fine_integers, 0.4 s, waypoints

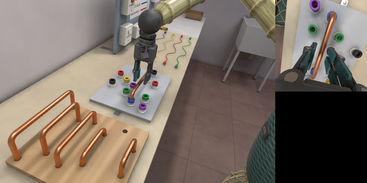R 653 -131 72, -2 1 -100, 100 8 -2, 34. Camera 415 516 479, 29 -76 -58, -89 -43 12
65291,-13085,7244,-21154,-22956,49,3356

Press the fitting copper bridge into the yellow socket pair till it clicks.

65055,-8196,10795,-21151,-22958,70,3354
